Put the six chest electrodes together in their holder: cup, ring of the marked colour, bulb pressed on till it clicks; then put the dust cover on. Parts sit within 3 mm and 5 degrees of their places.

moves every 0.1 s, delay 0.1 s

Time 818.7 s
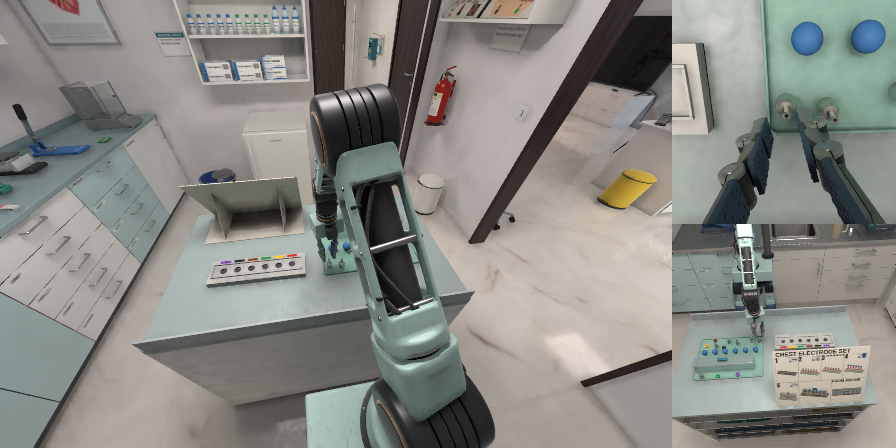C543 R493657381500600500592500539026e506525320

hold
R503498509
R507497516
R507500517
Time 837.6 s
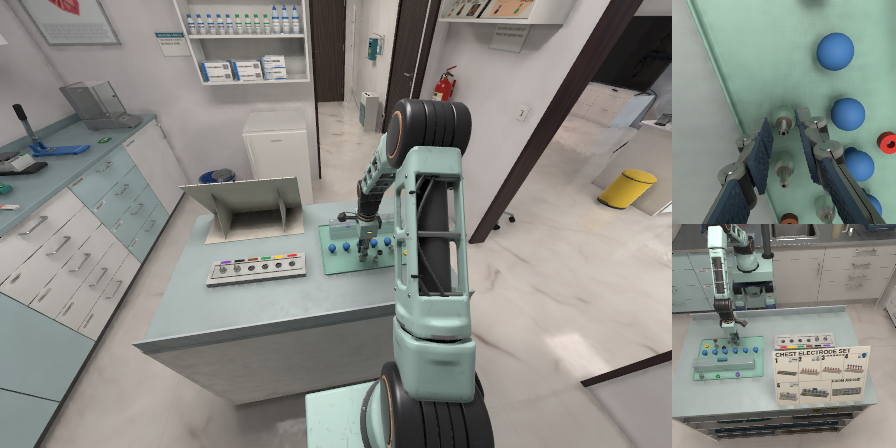C543 R525664390500600500486500599026e532531330

R500500500500500500474
hold
hold
hold
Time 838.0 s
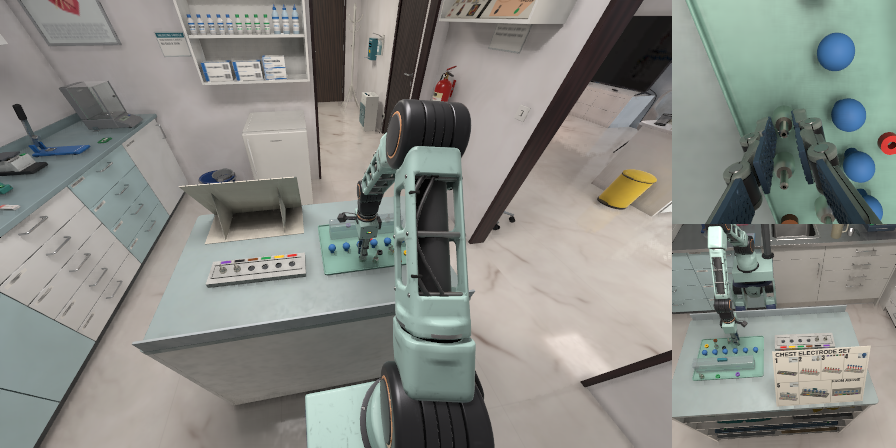C543 R525664390500600500486500599013e532531330

hold
hold
R500498500
R497490500
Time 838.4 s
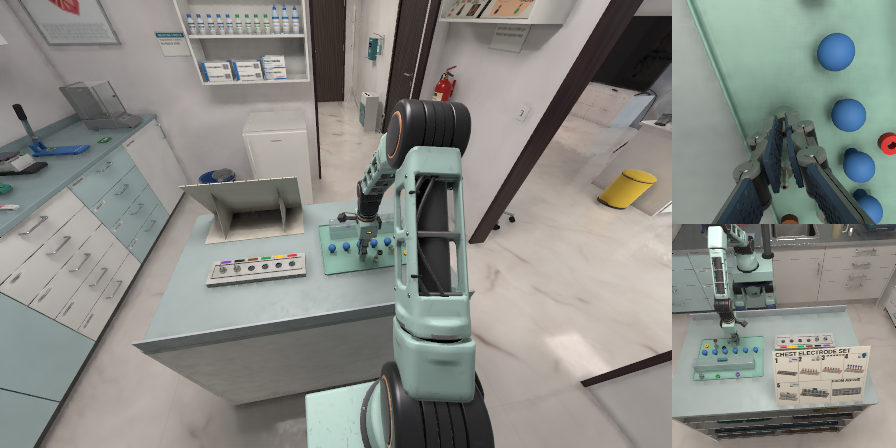C543 R525664390500600500486500599007e532531330

R490483499
R473482496500500501500
R457485494
R448489494499500502500
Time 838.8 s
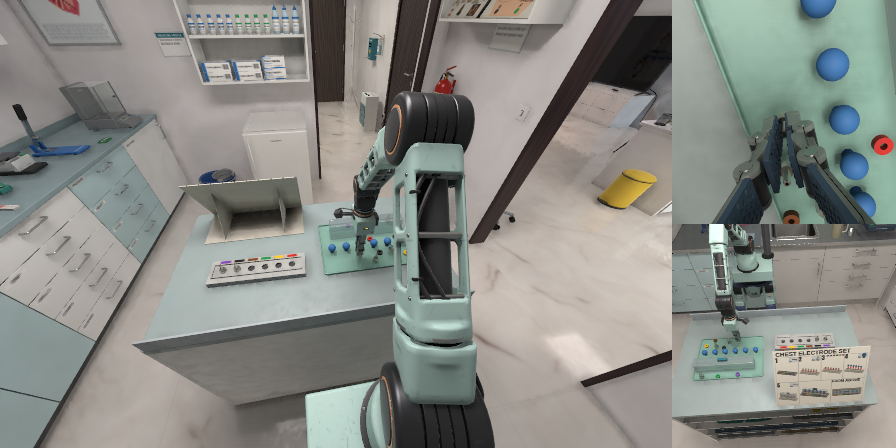C543 R519658389499600500486499599007e529528327

R445493493499500503500
R444496493499500504500
R444497493500500504500
R444498493500500504500
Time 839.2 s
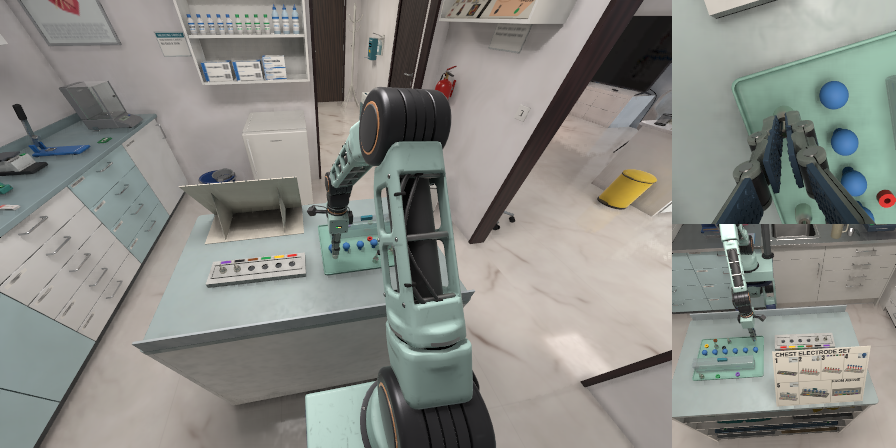C543 R496655386496600499486500599007e521526325

R444498493499500504500
R443498493499500504500
R444499493500500504500
R445499493500500504500
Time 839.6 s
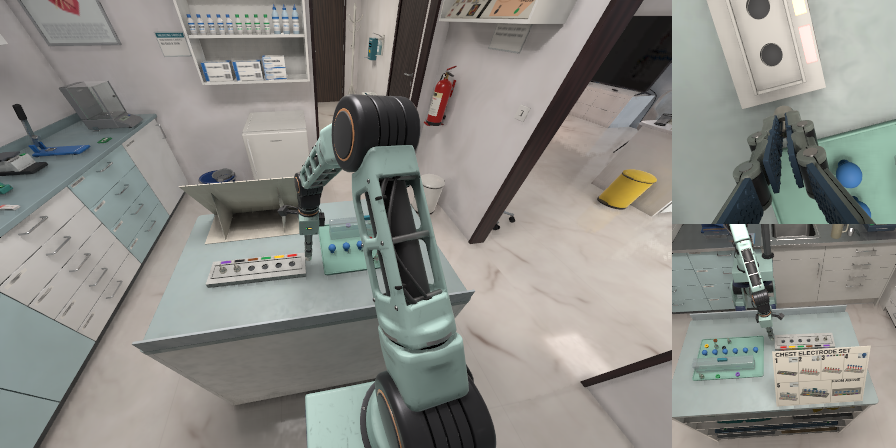C543 R472654383491600498486501599007e512529325

R444498493500500504500e475508499
R444499493500500504500
R444500493500500504500
R445501493500500503500
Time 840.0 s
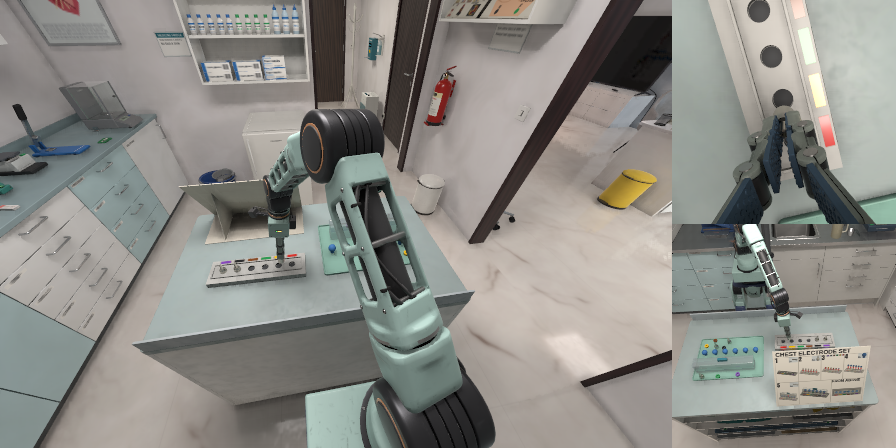C543 R447654380485599498486500599007e501533325

R448501493500500503500
R459505494
R474507496
R489505499
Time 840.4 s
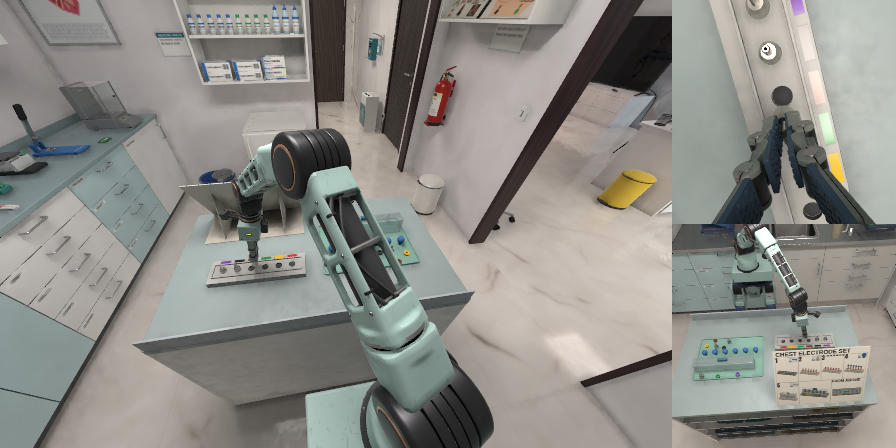C543 R426654376482598497486501599007e491540326

R497501501
hold
hold
R500505500
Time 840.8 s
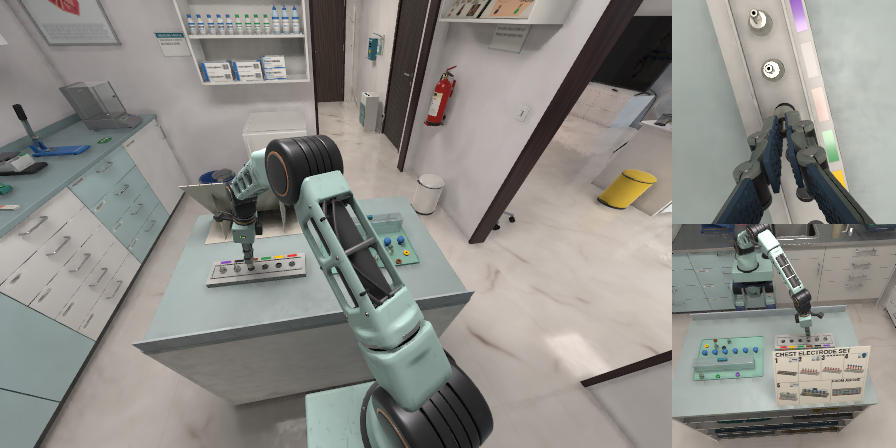C543 R422656376481598497486500599007e489541326

R500509500
R500509500
R500506500
R499504500501500499500
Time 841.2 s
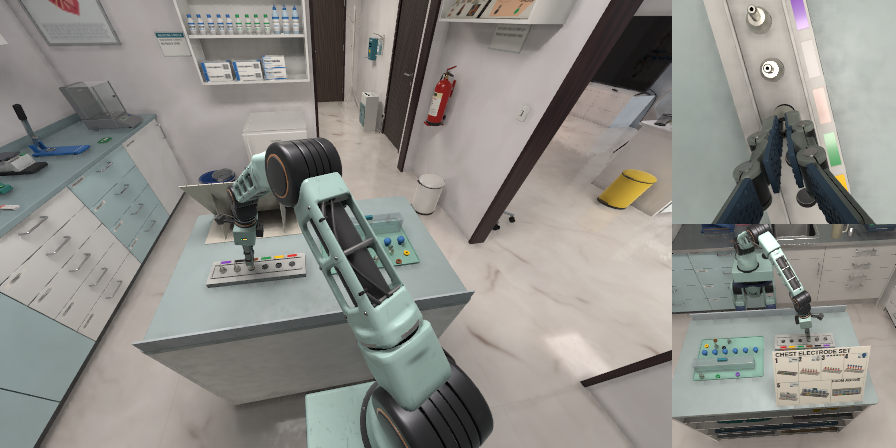C543 R423659376482598497486500599007e489543327

R499503500501500497500
R498503499501500493500
R497503499502500490500
R496504499502500489500
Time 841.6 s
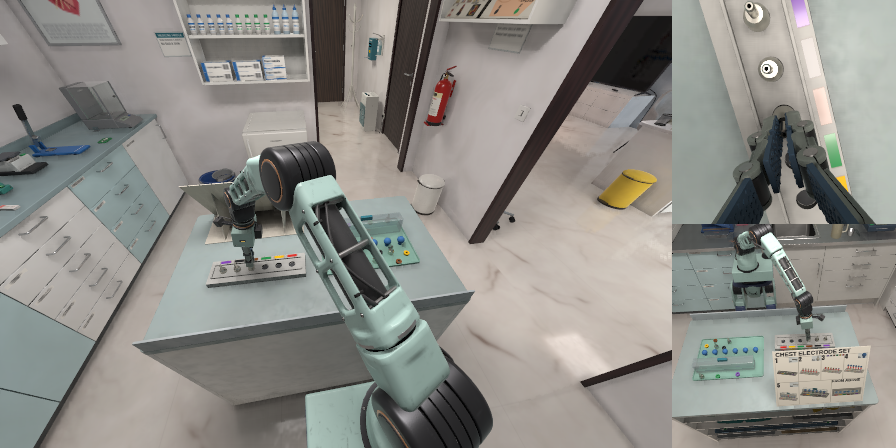C543 R422660376486599498486500599007e485545326

R497504500502500490500
R498502500
hold
R500500500500500500500
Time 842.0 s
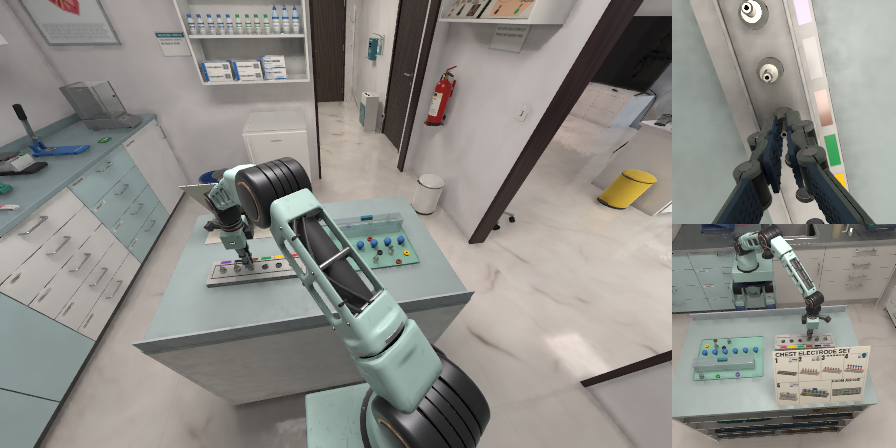C543 R421661376500600501486499599007e477550323

hold
hold
R500500500500500500514
R500500500500500500513
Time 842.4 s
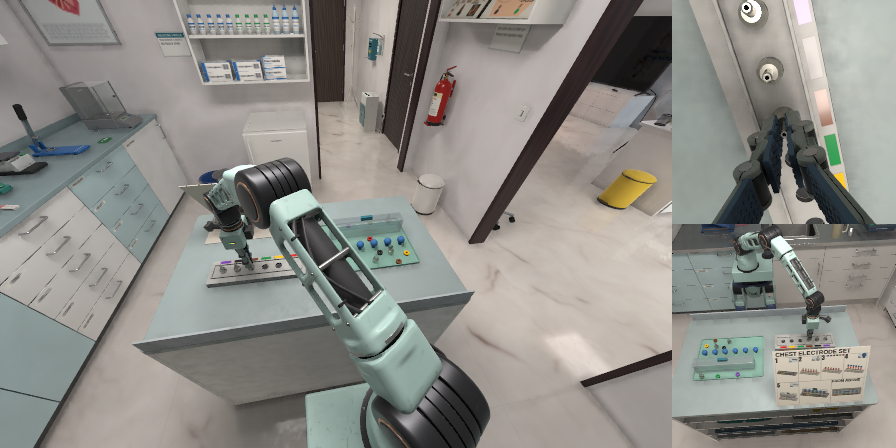C543 R421662376500600501486499599007e477550323

hold
hold
R500498500
R500490500
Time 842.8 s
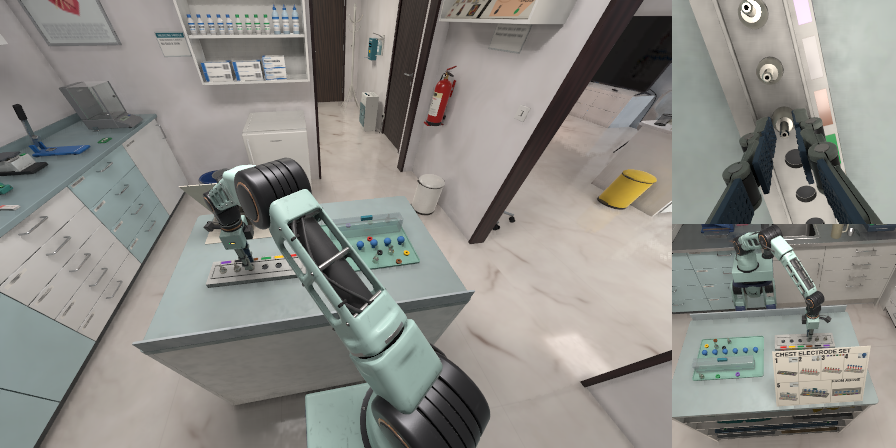C543 R420662376500600501486499599020e477550323

R503482501
R516484502
R531490503500500500506
R544495504
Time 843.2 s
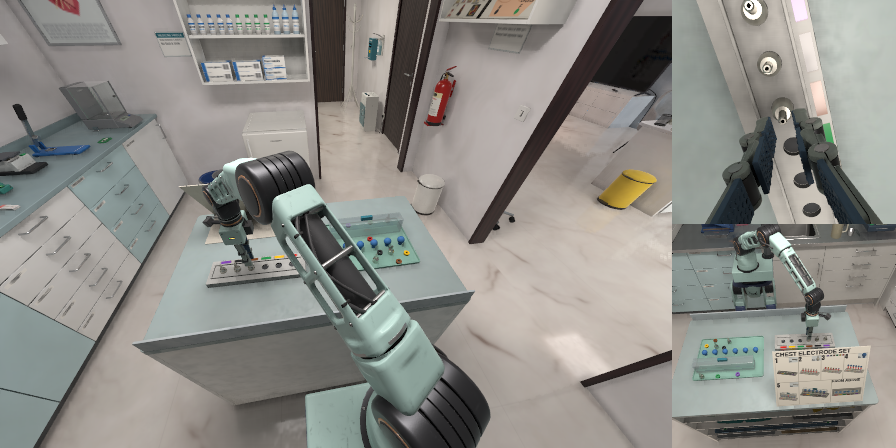C543 R423656376500600501486499599020e480545322

R551496505499500500500
R553498505
R554499505
R553500505
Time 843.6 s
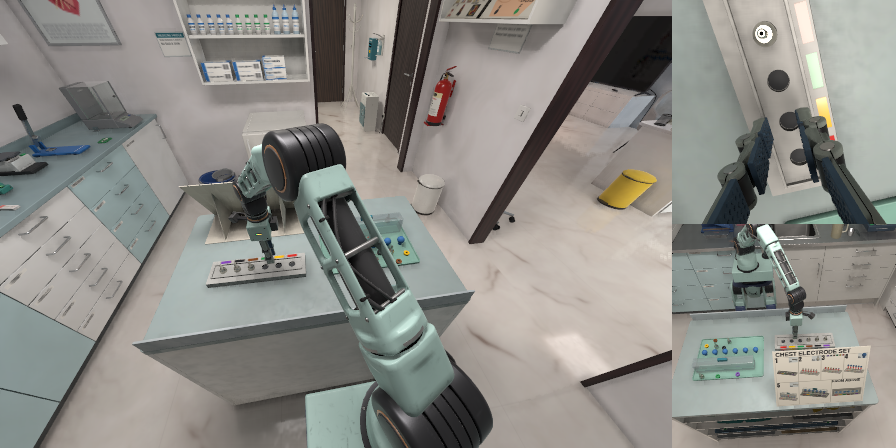C543 R444654378500600500486499599026e491536323

R554500506e524486499
R554500505
R553500505
R554500506
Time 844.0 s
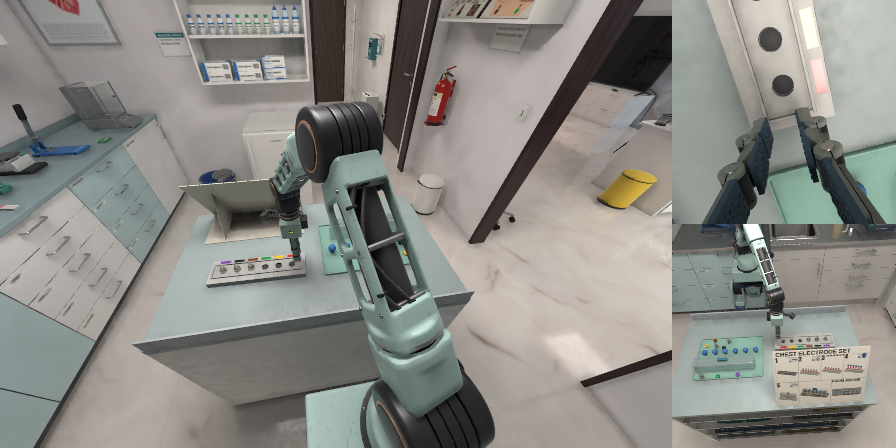C543 R467654381500600500486499599026e503529322

R553500505
R553500505
R553501505
R554501506
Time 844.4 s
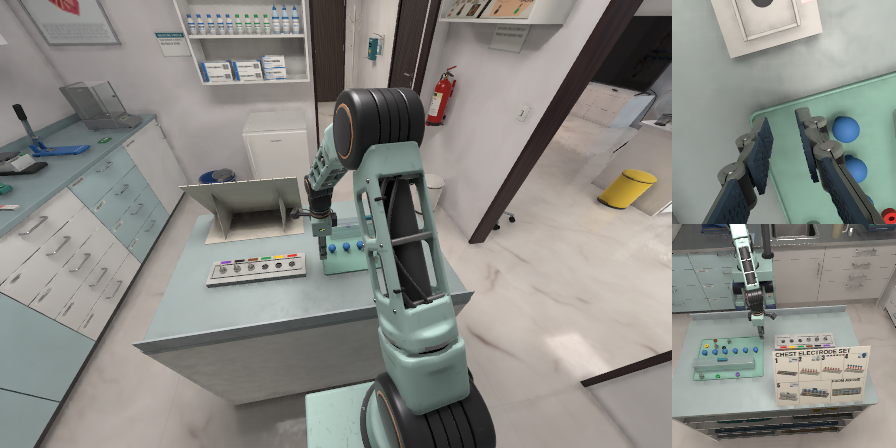C543 R491654383500600500486500599026e515526323

R554500505
R554500505
R553501505
R553502505
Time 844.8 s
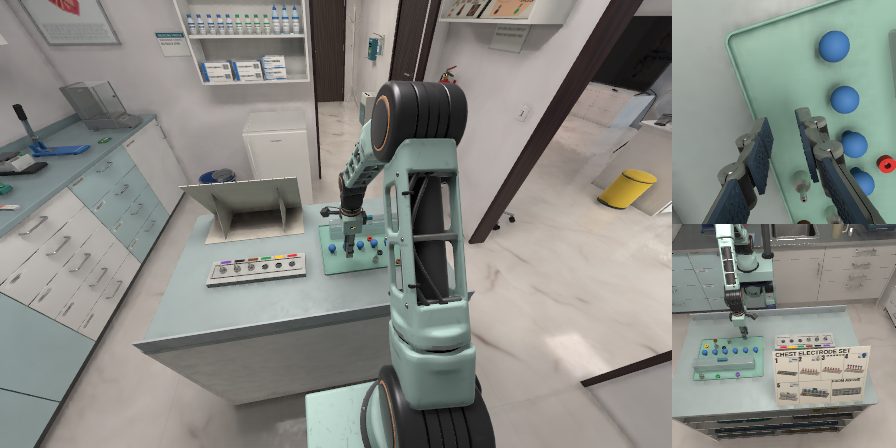C543 R514655386500600500486500599026e526524323

R551503505
R539504504500500500500
R526505503e510505504
R513504502e502503503
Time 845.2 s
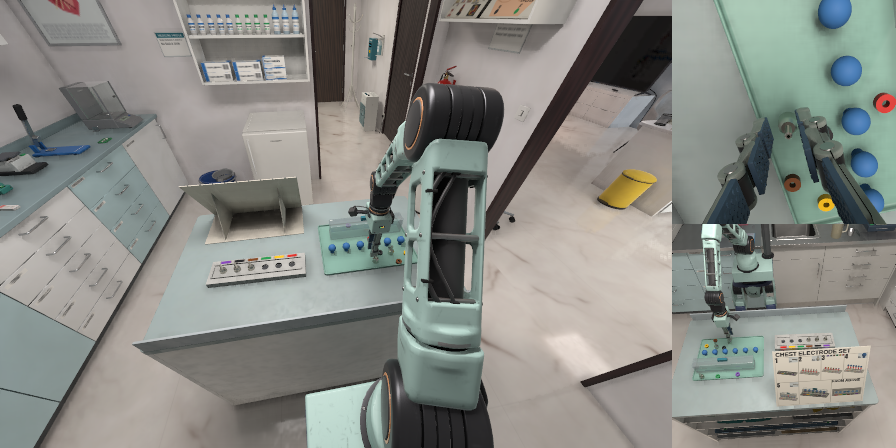C543 R535656388500600500486500599026e537526325

hold
hold
hold
R500508500
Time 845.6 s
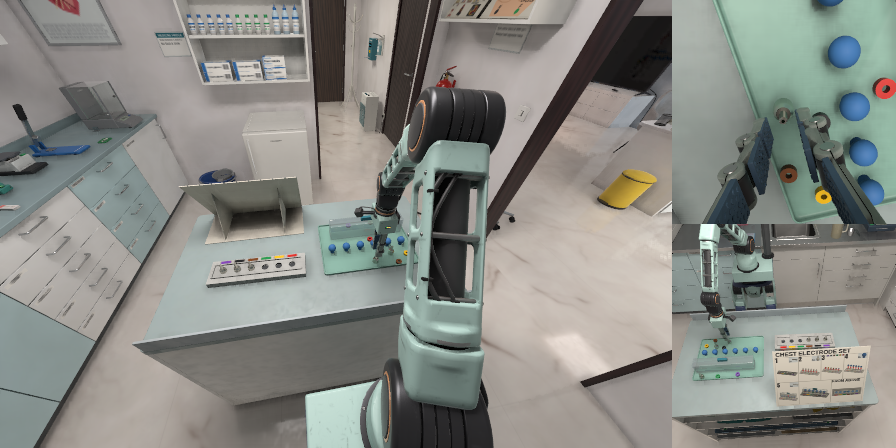C543 R538657389500600500486500599026e538526325

R500517500
R500518500
R500514499
R500508499500500500500
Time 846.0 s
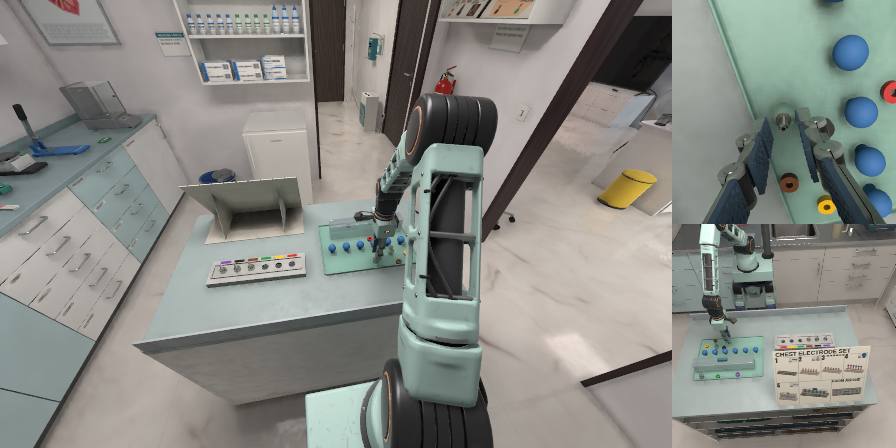C543 R538662388500600500486500599026e538529328

hold
hold
R500499500500500500474
hold
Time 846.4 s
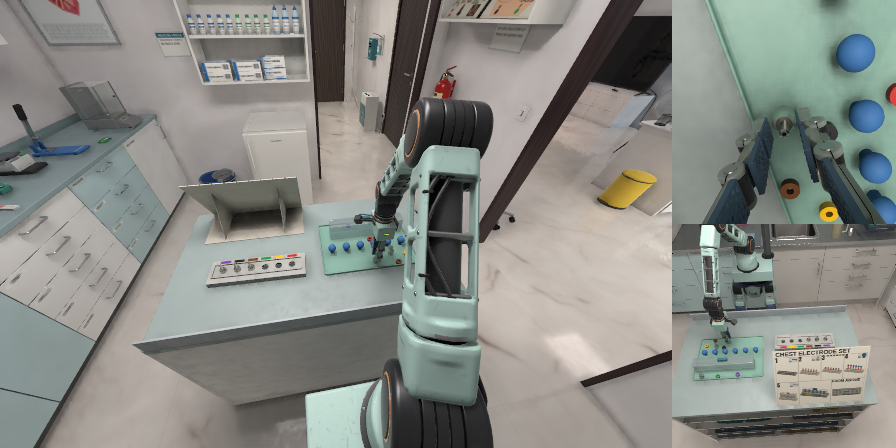C543 R538664388500600500486500599026e538530329

hold
hold
hold
hold
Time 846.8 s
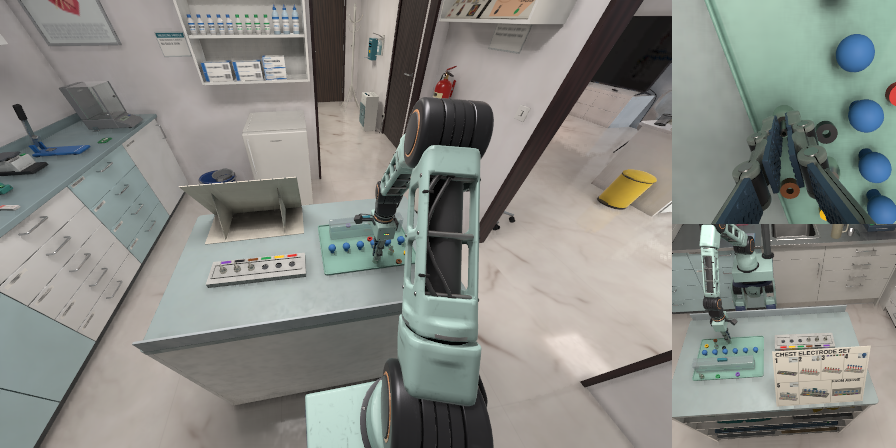C543 R538664388500600500486500599007e538530329

R499499500
R495493500
R489487499
R472487497500500501500
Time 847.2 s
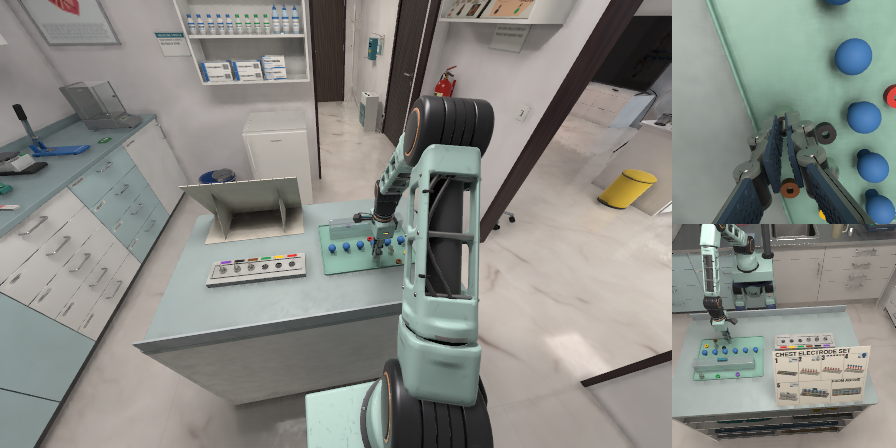C543 R537662388500600500486500599007e537529328

R456491496
R447494496499500502500
R445494495499500503500
R444495495499500504500
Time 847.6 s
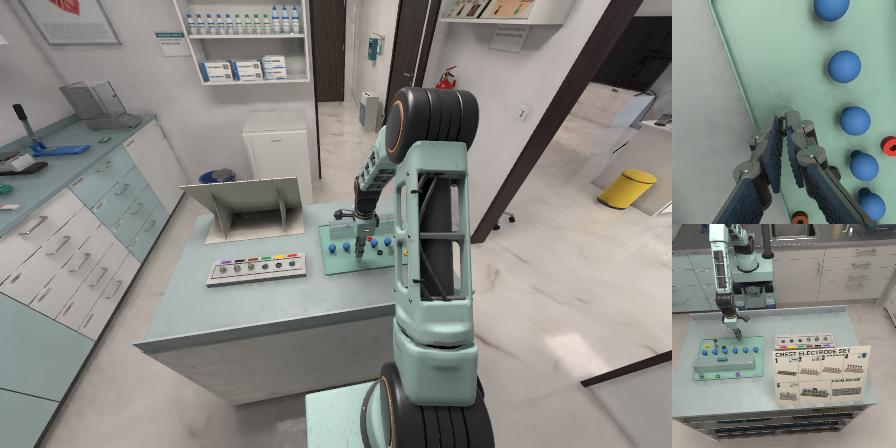C543 R518658386498600500486500599007e531527326

R444496494500500504500
R444497495500500504500
R444496495499500504500
R444496495499500504500
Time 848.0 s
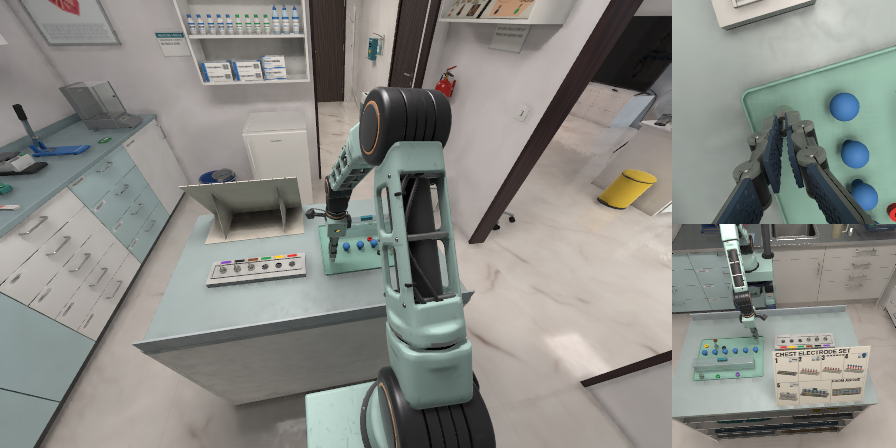C543 R493657384492600499486500599007e522526325

R444497495500500504500
R444497495500500504500e476505498
R445497494500500504500e476506499
R444497494500500504500
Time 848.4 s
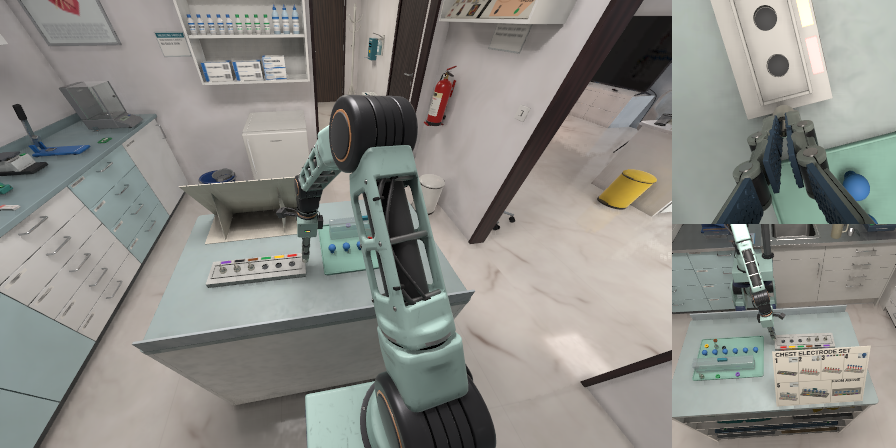C543 R469655381487599498486500599007e512528325

R444497495500500504500
R444498495500500504500
R447500495500500503500
R459503496500500502500
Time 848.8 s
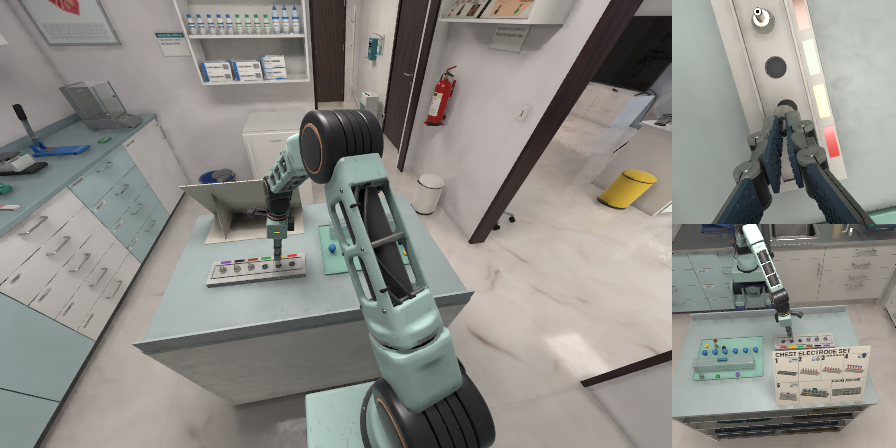C543 R445654379482598497486500599007e502532325

R474506498
R488505499
hold
hold
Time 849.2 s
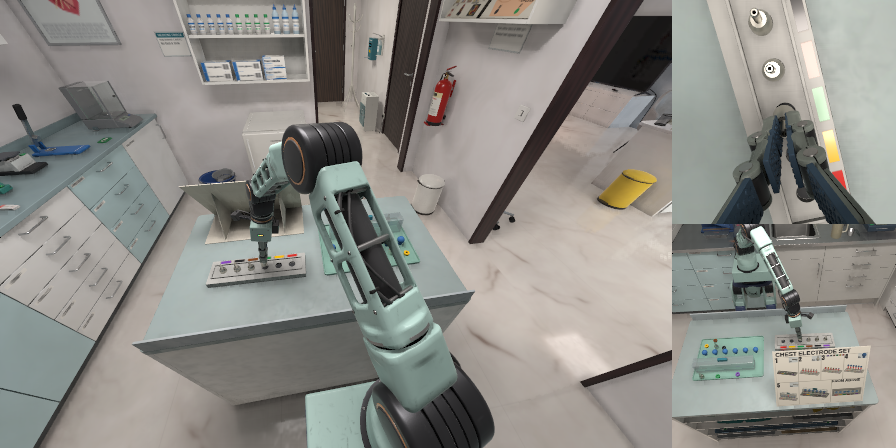C543 R435656378481598497486500599007e496537326

hold
R500504501
R500508501
R500509500
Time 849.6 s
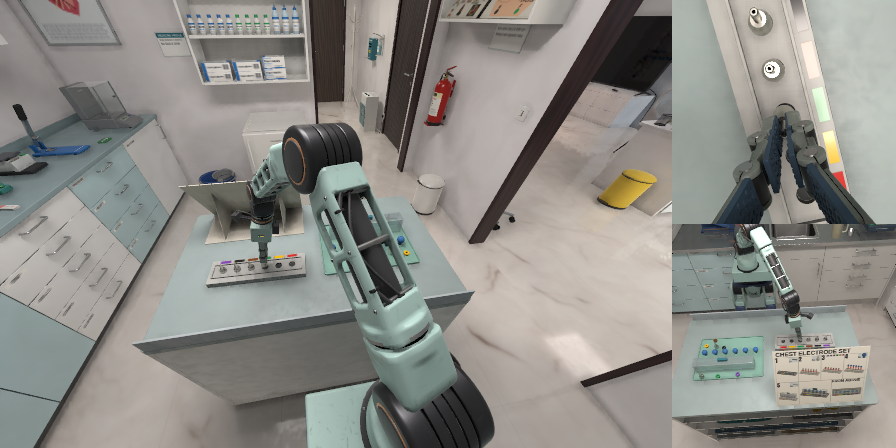C543 R435657378481598497486500599007e496537326

R500507500
R500504500500500498500
R499503500501500496500
R498503500501500493500
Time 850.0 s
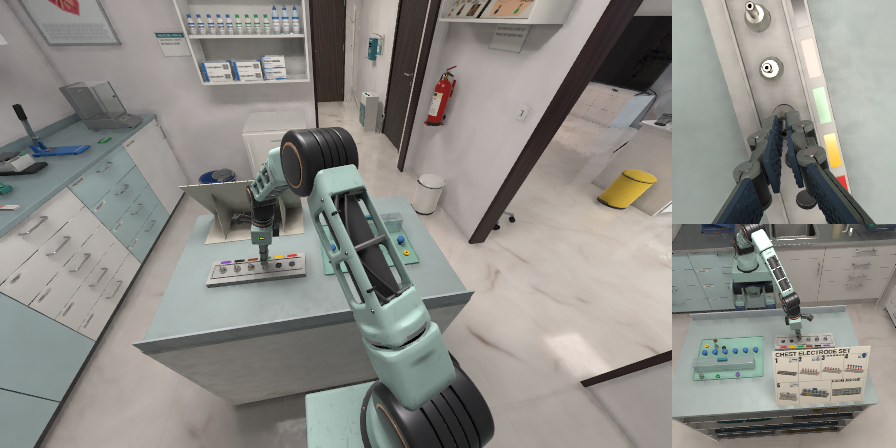C543 R435660378483598497486500599007e494539327

R497503500502500490500
R496503500502500489500
R497503500502500490500
R498502500
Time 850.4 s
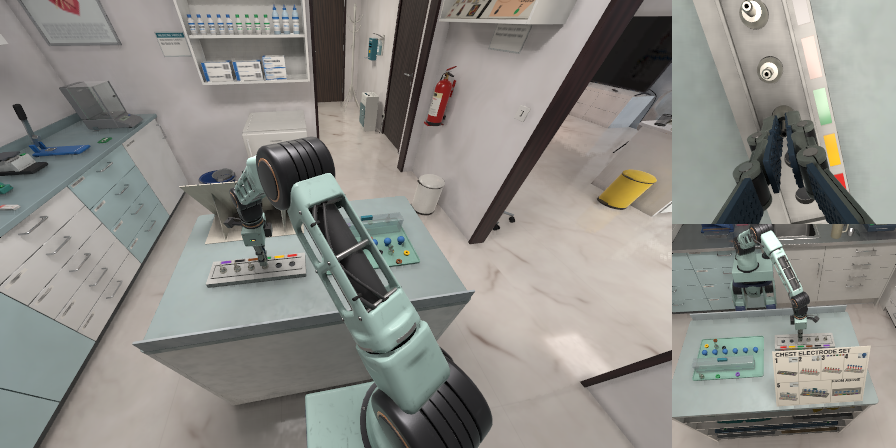C543 R433661378497600500486500599007e486542325

hold
R500500500500500500500
hold
hold
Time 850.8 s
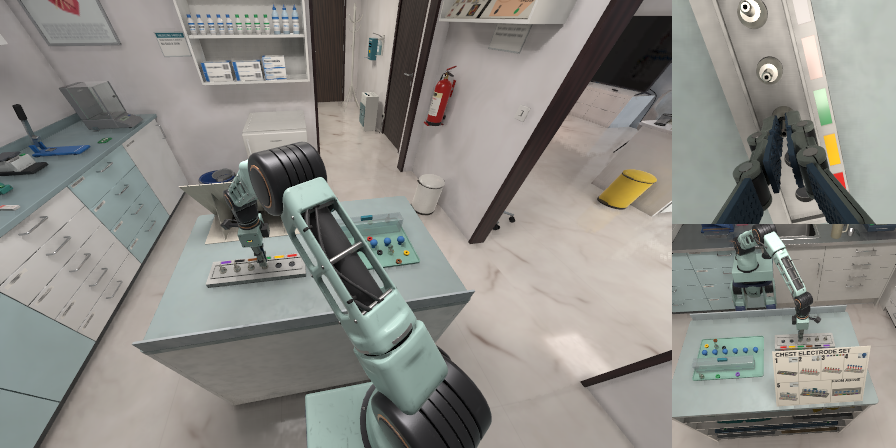C543 R433661378500600500486500599007e483544324

R501500500500500500514
R501500500500500500513
hold
hold
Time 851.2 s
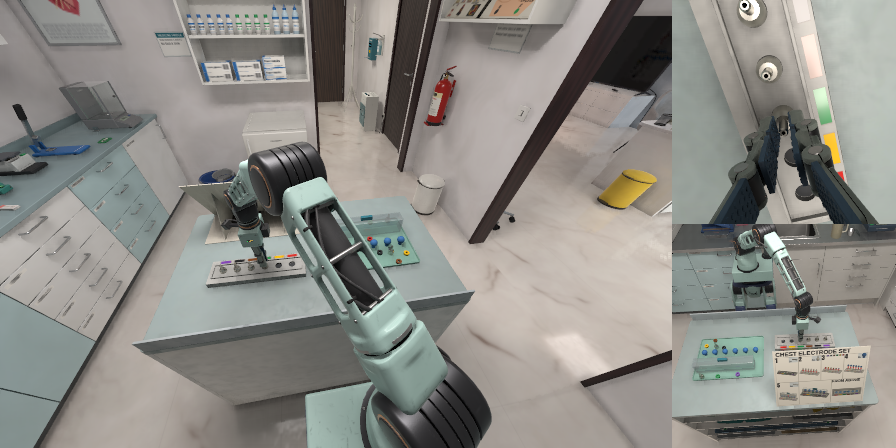C543 R433661378500600500486500599018e483544324

R499498500
R500490500
R503482500
R518483503500501500500
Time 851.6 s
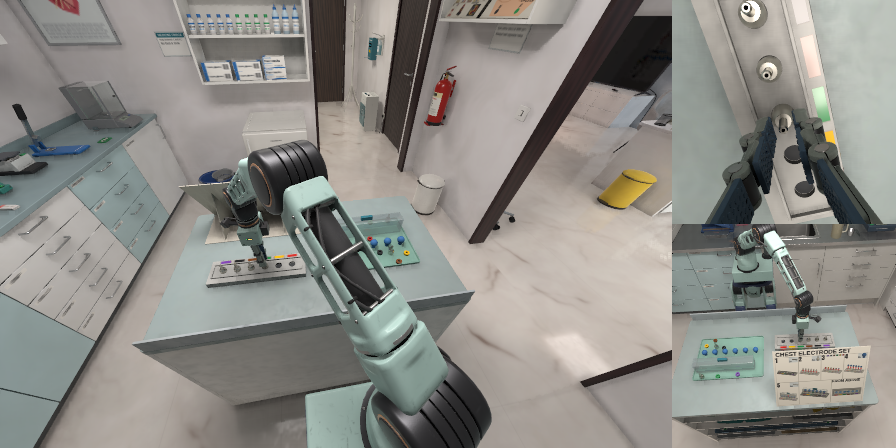C543 R433659378500600500486500599020e483543323

R534490506499502500506
R547495508499505500500
R552497508500509500500
R555498509500511500500
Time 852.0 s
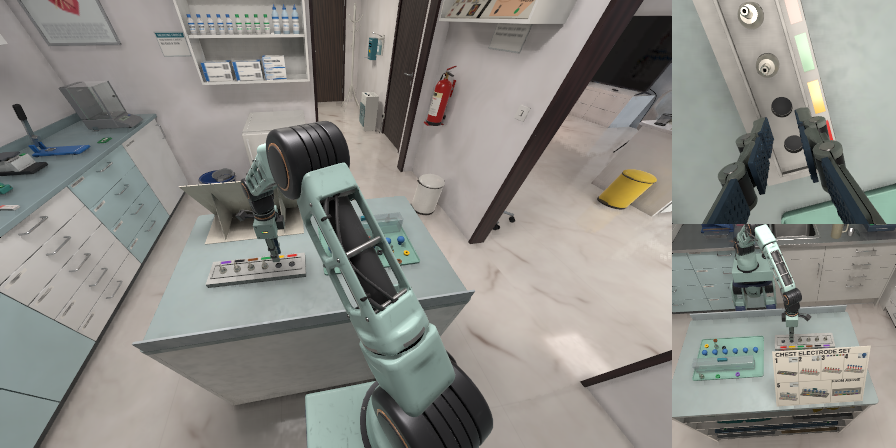C543 R449655380500600500492500600026e491536323

R555499509500511500500
R556500510500512499500e521490500
R555500509500512499500e520492501
R555500508499512500500e521493502
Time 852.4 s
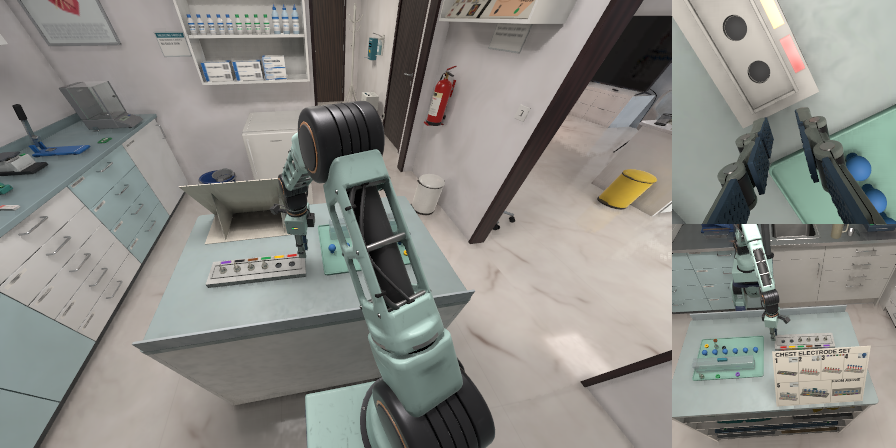C543 R473654385500600500509500600026e502530323

R555500509499511500500
R555501509500512500500
R555501509500512499500
R555499509500512499500
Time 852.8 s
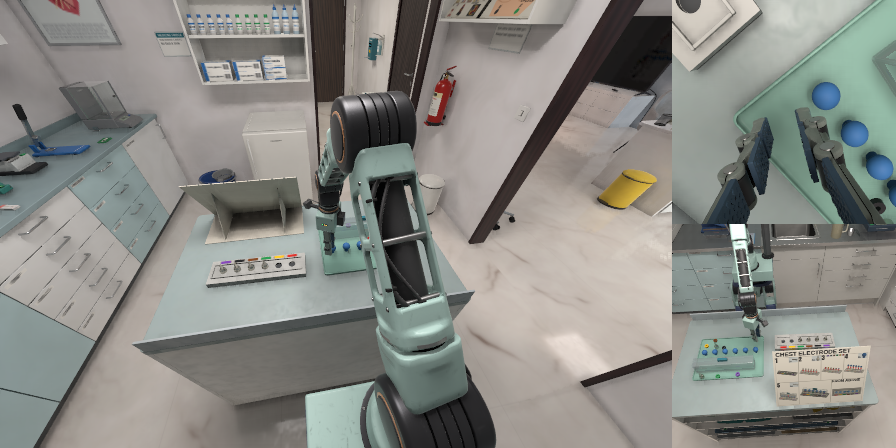C543 R497654389499600500527500596026e512527324

R555500509500512500500
R555500509500511500500
R556501509500511499500
R554501509500512499500
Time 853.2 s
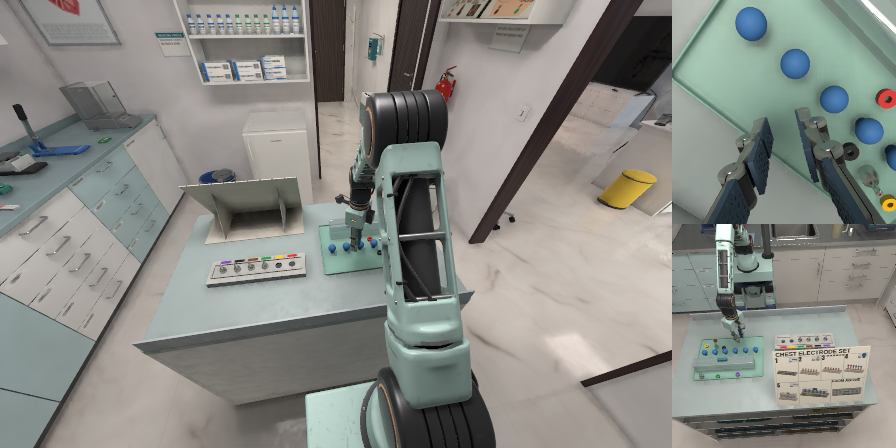C543 R521654393500600500543500590026e522527326

R554501509500512500500
R555501509500510500500
R554502509500509500500
R541504507
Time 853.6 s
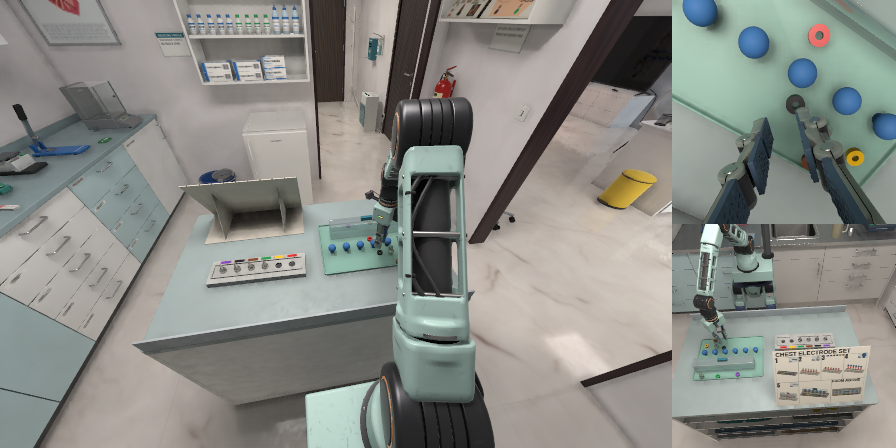C543 R545655397500600500558500582026e532530329

R527506504500502499500
R513504502
hold
hold
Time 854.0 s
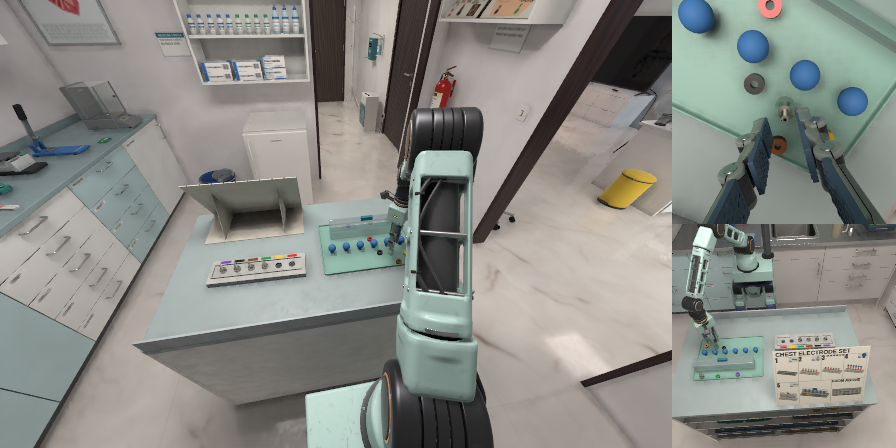C543 R555657399500600499560501580026e539533332

R500500500
R500501500
R500509501
R500516501
